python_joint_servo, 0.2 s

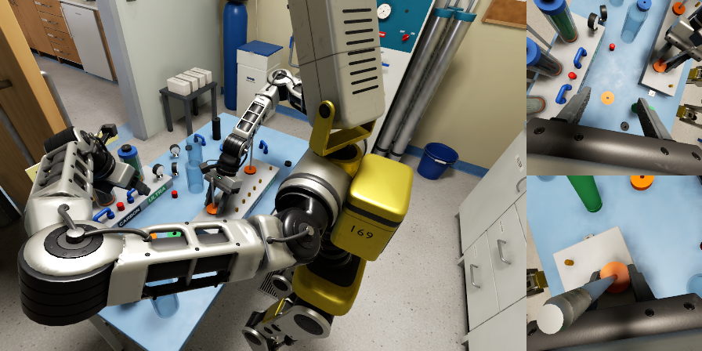R joints 95 25 -113 117 -104 42 15, 353 32 63, 7 46 -88, 99 -16 0, 42. L joints 125 53 -125 96 -49 63 -50, 474 203 224, 9 -46 -88, -98 -19 0, 72. Torso joints 442. Base. Camera -17 498 717, 31 -69 -66, -88 -47 8
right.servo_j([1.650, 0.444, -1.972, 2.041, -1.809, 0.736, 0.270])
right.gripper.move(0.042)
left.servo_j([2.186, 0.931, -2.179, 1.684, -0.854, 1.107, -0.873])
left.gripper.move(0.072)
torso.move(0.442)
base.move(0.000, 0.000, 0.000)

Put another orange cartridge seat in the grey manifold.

right.servo_j([1.638, 0.441, -1.977, 2.036, -1.828, 0.731, 0.276])
right.gripper.move(0.033)
left.servo_j([2.186, 0.931, -2.178, 1.684, -0.853, 1.108, -0.872])
